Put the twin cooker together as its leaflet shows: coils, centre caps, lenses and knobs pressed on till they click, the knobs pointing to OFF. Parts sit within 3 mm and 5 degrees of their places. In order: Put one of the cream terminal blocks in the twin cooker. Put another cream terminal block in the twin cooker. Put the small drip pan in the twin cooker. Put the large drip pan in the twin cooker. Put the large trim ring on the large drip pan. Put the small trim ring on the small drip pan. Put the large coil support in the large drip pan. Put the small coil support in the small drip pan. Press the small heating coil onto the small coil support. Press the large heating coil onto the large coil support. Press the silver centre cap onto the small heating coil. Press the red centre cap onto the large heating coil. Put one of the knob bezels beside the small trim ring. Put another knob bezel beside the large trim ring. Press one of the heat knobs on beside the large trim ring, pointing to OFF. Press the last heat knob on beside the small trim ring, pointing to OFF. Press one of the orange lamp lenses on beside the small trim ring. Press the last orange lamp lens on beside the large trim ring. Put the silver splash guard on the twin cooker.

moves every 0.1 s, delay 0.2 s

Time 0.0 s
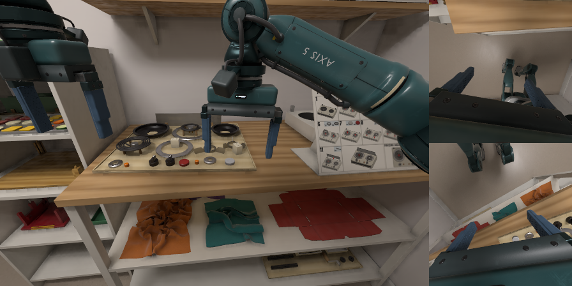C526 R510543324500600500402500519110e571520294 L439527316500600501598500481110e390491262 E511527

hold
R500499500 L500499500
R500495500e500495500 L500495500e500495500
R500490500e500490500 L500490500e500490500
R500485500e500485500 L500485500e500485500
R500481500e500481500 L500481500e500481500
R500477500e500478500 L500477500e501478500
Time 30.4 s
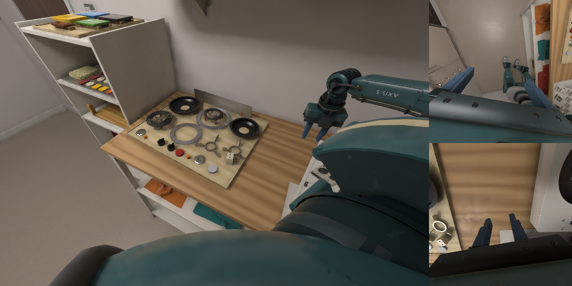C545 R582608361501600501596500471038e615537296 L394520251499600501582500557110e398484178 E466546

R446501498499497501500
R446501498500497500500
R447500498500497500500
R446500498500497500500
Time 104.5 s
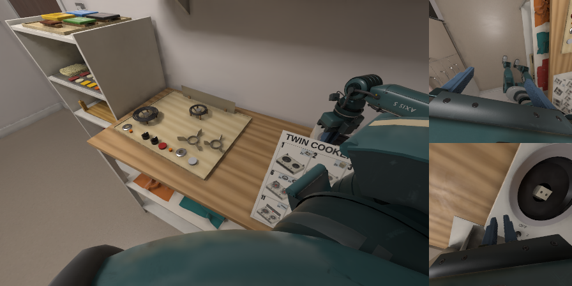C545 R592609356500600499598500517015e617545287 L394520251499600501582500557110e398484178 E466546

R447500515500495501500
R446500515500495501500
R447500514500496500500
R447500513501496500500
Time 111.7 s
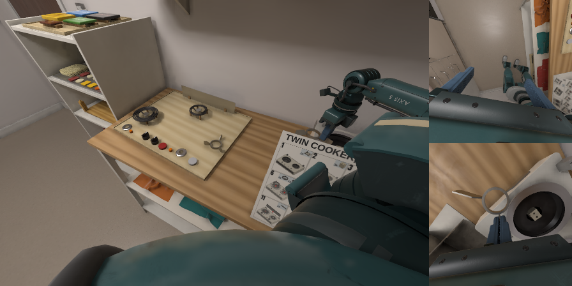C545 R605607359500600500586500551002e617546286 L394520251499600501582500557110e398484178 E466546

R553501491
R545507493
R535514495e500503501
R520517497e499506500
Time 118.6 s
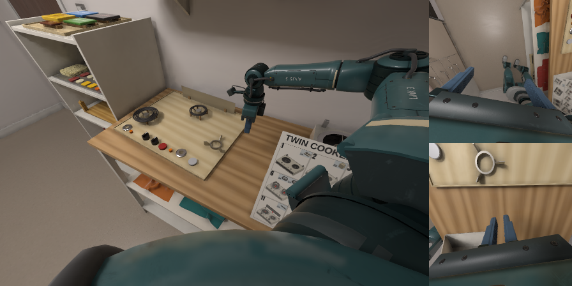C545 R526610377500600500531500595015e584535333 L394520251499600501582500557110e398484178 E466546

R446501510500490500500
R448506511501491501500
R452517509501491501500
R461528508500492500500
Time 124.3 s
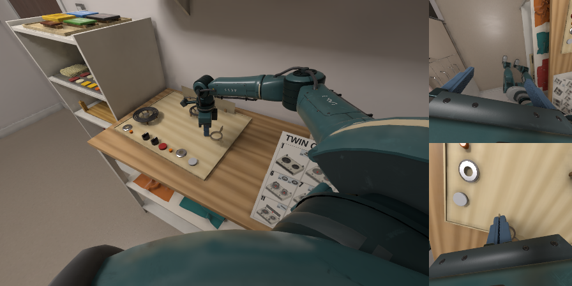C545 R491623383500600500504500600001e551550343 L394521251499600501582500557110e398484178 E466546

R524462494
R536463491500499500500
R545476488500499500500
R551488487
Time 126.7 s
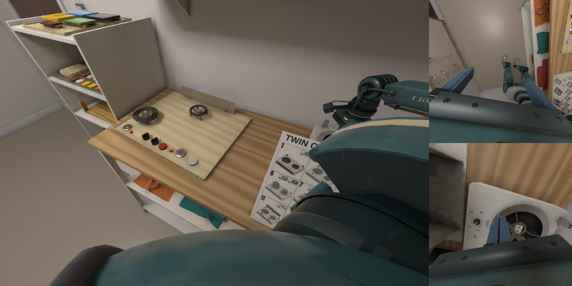C545 R611608351500600500500500600001e619534278 L394521251499600501582500557110e398484178 E466546

R552501487
R554500486500500499500e501504494
R553500487500499499500e500507496
R553500486
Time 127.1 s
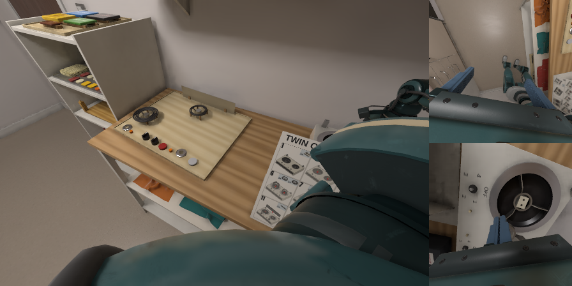C545 R637608345500600500499500600001e620534274 L394521251499600501582500557110e398484178 E466546

R551501487
R544507489
R534514492
R519517496
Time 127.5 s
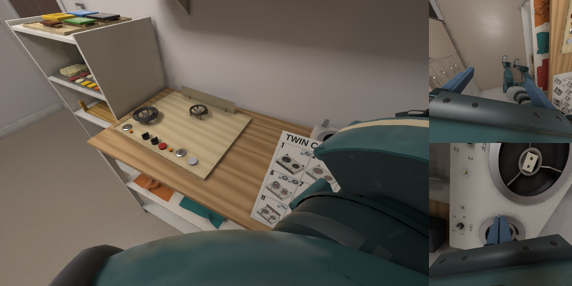C545 R659609339500600500498500600001e619537277 L394520251499600501582500557110e398484178 E466546

R507515499
R501509500
hold
hold
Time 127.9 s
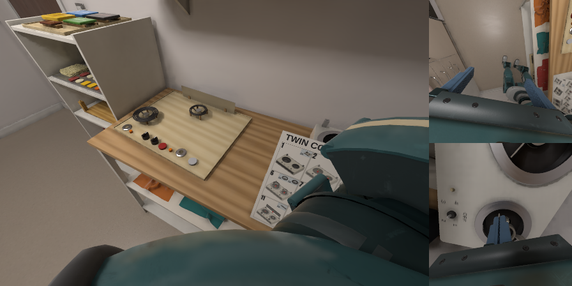C545 R664615338500600500498500600001e619540281 L394520251499600501582500557110e398484178 E466546

hold
hold
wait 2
R500504499
R500507498499500500500
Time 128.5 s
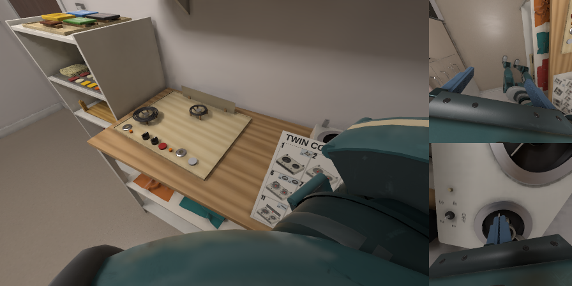C545 R664615338500600500498500600001e619540281 L394520251499600501582500557110e398484178 E466546

R500505499
hold
hold
R500500500
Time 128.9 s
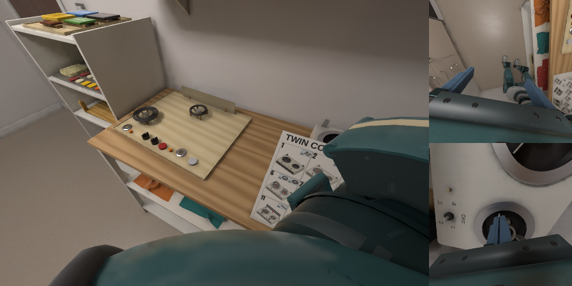C545 R664617337500600499498501600001e619541281 L394520251499600501582500557110e398484178 E466546

R500503500
R500505500
R499505501
R500505500
R500506500
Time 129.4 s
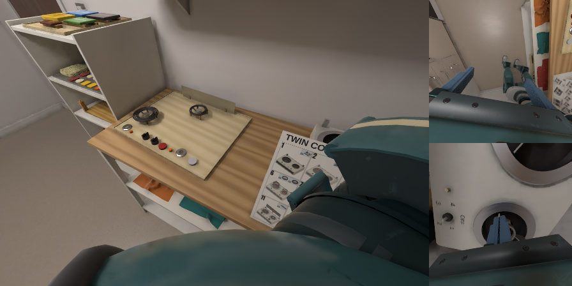C545 R664618337500600499498501600001e619541282 L394520251499600501582500557110e398484178 E466546

R500506500
R500505500
R500505500
R500506500
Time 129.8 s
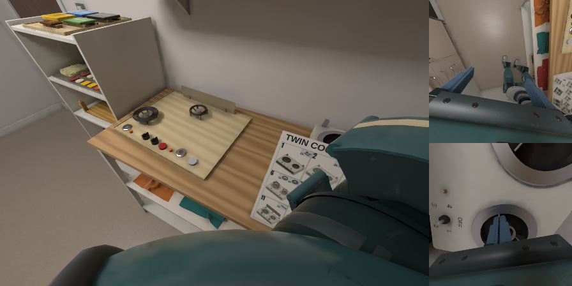C545 R664621337500600499498501600001e618543283 L394520251499600501582500557110e398484178 E466546

R500506500
R500505500
R500505500
hold
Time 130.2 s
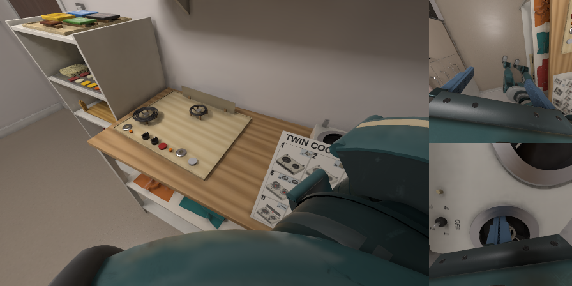C545 R664624337500600499498501600001e618544283 L394520251499600501582500557110e398484178 E466546

R500500500
hold
hold
hold
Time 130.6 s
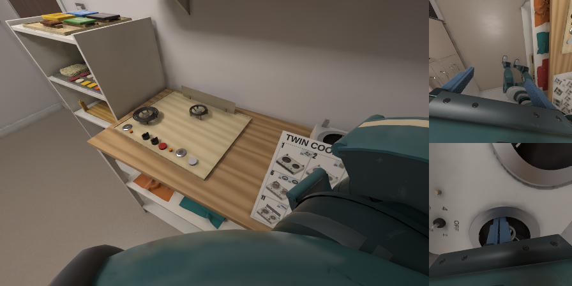C545 R664624337500600499498501600001e618544284 L394520251499600501582500557110e398484178 E466546

hold
hold
R500500500500500500514
R500500500500500500509
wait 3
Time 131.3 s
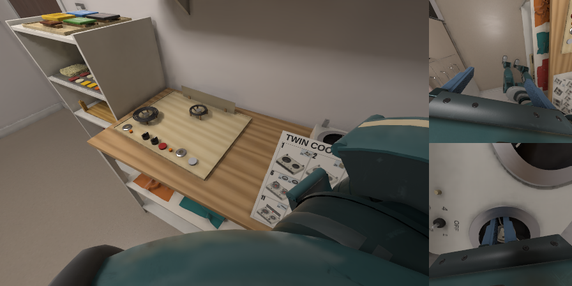C545 R664624337500600499498501600010e618544283 L394520251499600501582500557110e398484178 E466546

R501496499
R501490500
R500482500
R499476500
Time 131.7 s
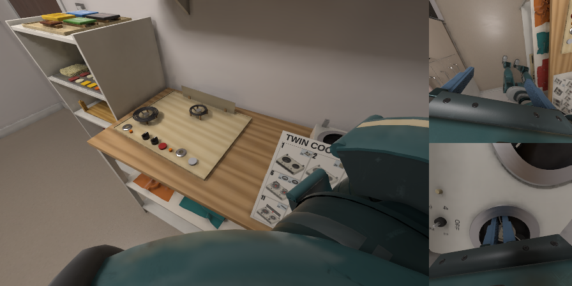C545 R664621337500600499498501600010e618543283 L394520251499600501582500557110e398484178 E466546

R500473499
R500472500
R500478500
R500485500
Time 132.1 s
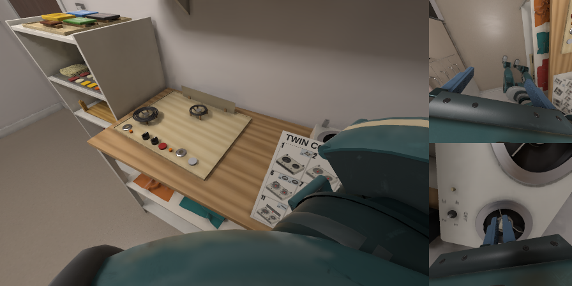C545 R664610337501600499498501600010e619537280 L394520251499600501582500557110e398484178 E466546

R500492500
hold
hold
hold
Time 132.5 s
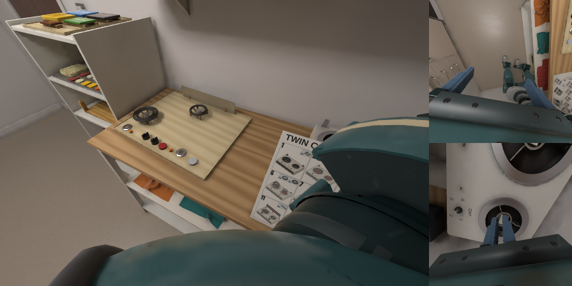C545 R664606337500600499498501600010e619535279 L394520251499600501582500557110e398484178 E466546

hold
B502501502
B511505510
B525512523
B538519535
B544522541
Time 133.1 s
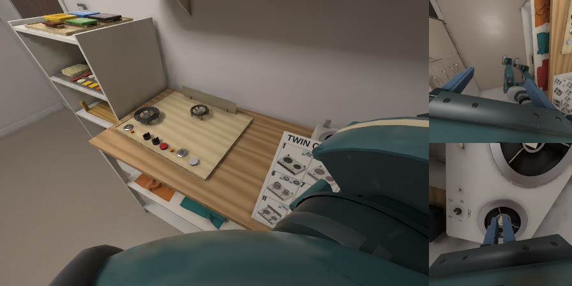C545 R663607337500600499498501600010e618536280 L394520251499600501582501557110e397484179 E466546

B542521540
B534516532
B519509518
B509504509
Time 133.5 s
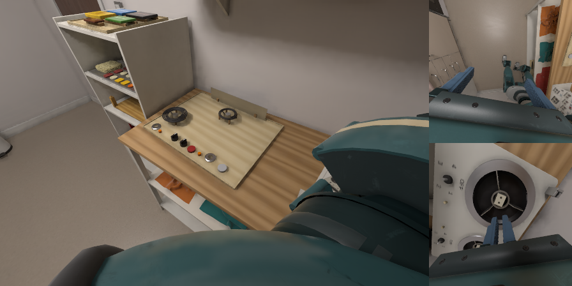C545 R664606337501600499498501600010e620535279 L394520251500600500582500557110e399484178 E466546

B514504513
B529508525
B543513537
B548516541
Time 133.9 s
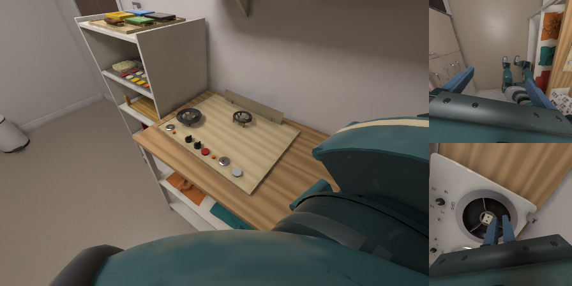C545 R663607337500600499498501600010e615536283 L394519251499600501582500557110e395484179 E466546

B544515537
B531510526
B515505513
hold
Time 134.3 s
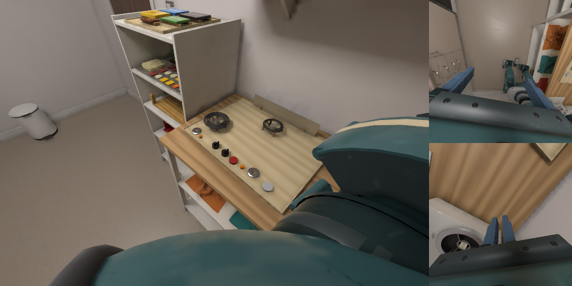C545 R664606337501600499498501600010e620535279 L394520251500600500582500557110e399484178 E466546

hold
hold
hold
hold
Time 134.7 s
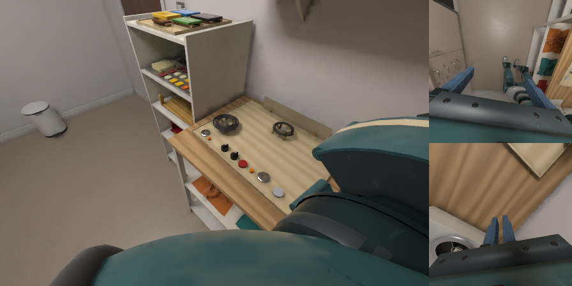C545 R664606337500600499498501600010e619536280 L394520251499600501582500557110e398484178 E466546

hold
hold
R494500505500501500500
R486500511500502500526
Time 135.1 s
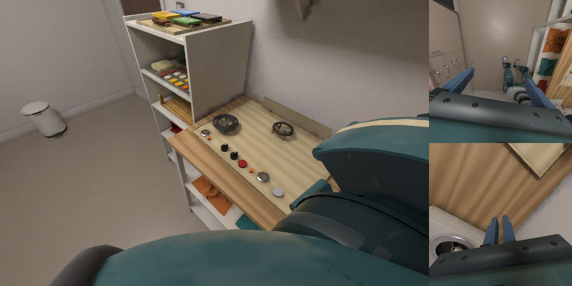C545 R664606337500600499498501600010e619536279 L394520251499600501582500557110e398484178 E466546

R477501518500504500500
R470501523500507500500
R464501528500509500500
R461501531500510500500e497500515
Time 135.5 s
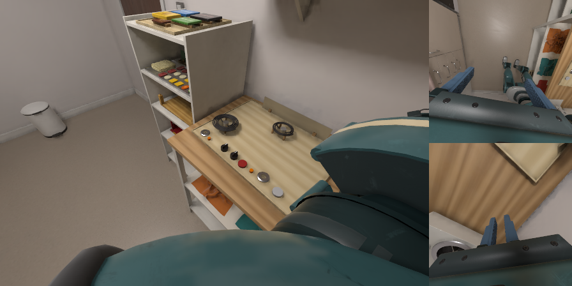C545 R656606343500600499503501600026e619534281 L394520251499600501582500557110e398484178 E466546

R459501533500511500500e496503518
R458501533500512501500
R459501532500513501500
R458501533501513500500
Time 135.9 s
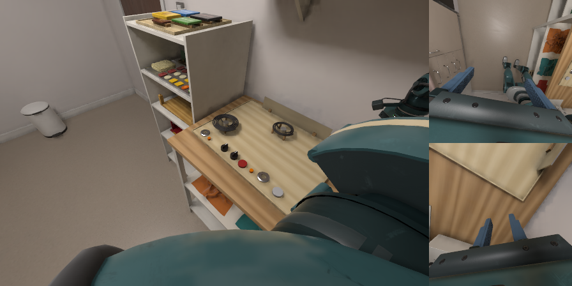C545 R637607358500600499521501598036e617534289 L394520251499600501582500557110e398484178 E466546

R458501533501513500500
R458501532500514500500
R458501532500514500500
R460501532500513500500
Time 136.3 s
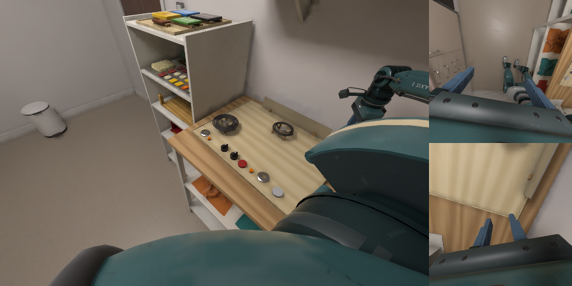C545 R621607371500600499538501593036e613535300 L394520251499600501582500557110e398484178 E466546

R459501533500513500500
R459502533501513500500
R459502533501513500500
R460504532500512500500
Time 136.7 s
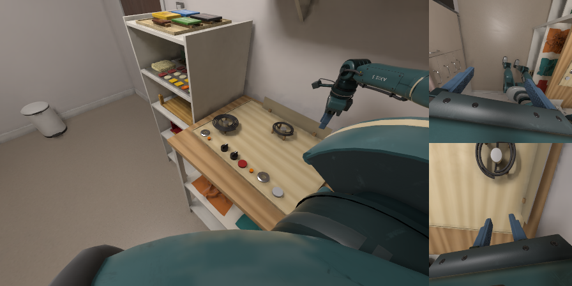C545 R601608387500600500557500582036e605539313 L394520251499600501582500557110e398484178 E466546

R461513530500511500500
R466523526501510500500e470509528
R477531518501509500500
R488532511501507500500
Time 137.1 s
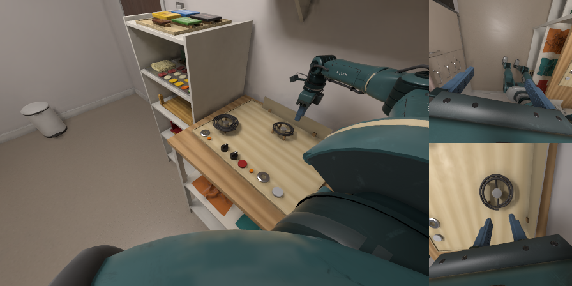C545 R585614399500600499571500571036e592544327 L394520251499600501582500557110e398484178 E466546

R496528504500504500500
R499518502500502500500
R500509500
R500503500
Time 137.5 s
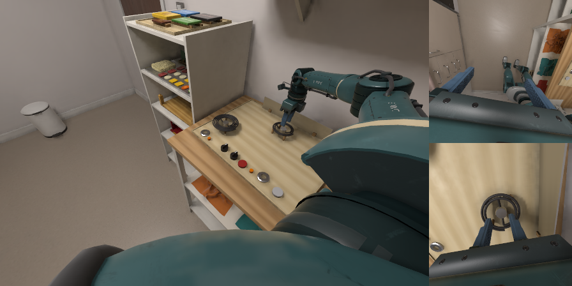C545 R582625402500600500576500566036e585548331 L394520251499600501582500557110e398484178 E466546

hold
hold
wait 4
R500505500
R501510501500501500500
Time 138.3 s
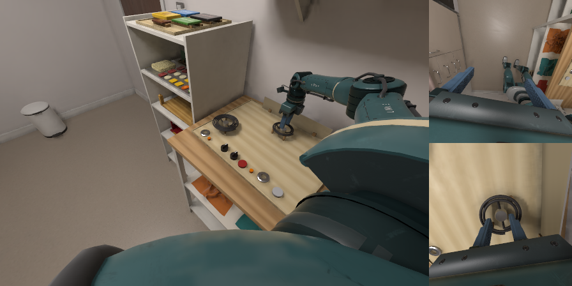C545 R582626402500600500576500565036e585549331 L394520251499600501582500557110e398484178 E466546

R501514501
R500516501
R500514500
R500509500
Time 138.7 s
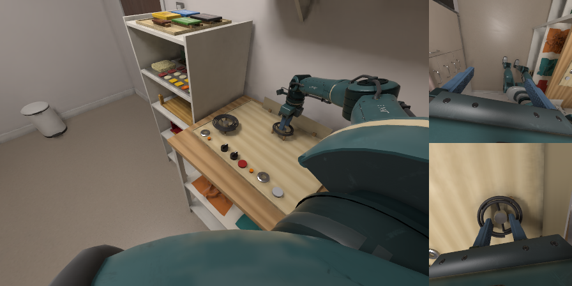C545 R582632403500600500576500565036e583551332 L394520251499600501582500557110e398484178 E466546

R500505500
hold
hold
R500499500501500500482
